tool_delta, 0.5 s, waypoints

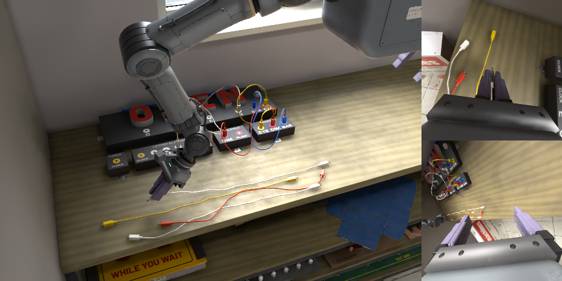R 636 658 1193, -53 85 -5, 84 53 12, 94. L -163 873 858, -60 77 -22, -39 -4 92, 11. Base. Camera 897, 0 62 79, 100 0 0

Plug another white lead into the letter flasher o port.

R500500500 L513541461498459484489 B500500500
